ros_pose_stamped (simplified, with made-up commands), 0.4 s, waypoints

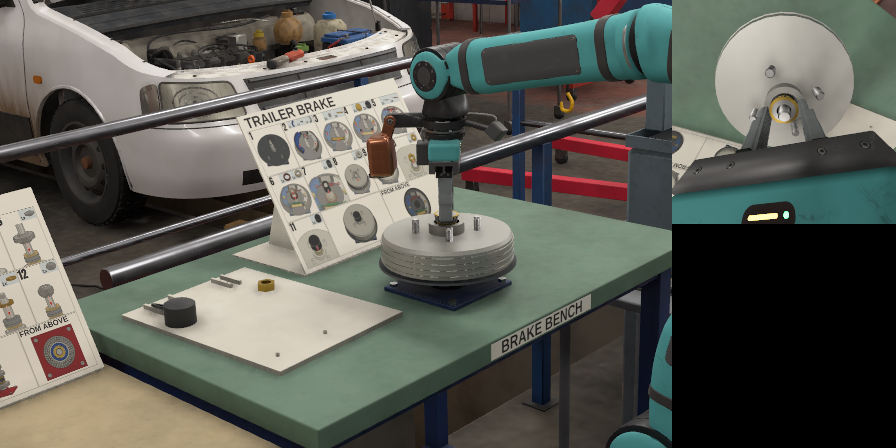R 459 -113 936, 0 0 -100, -40 92 0, 38. Camera -313 1446 1466, 51 -81 -30, -85 -52 -5
pose: {position: {x: 0.4588, y: -0.1126, z: 0.9358}, orientation: {x: -0.203, y: 0.979, z: 0.002, w: 0.001}}
gripper: {position: 0.0382}

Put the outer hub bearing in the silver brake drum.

pose: {position: {x: 0.4589, y: -0.1129, z: 0.9284}, orientation: {x: -0.203, y: 0.979, z: 0.001, w: 0.002}}
gripper: {position: 0.0325}
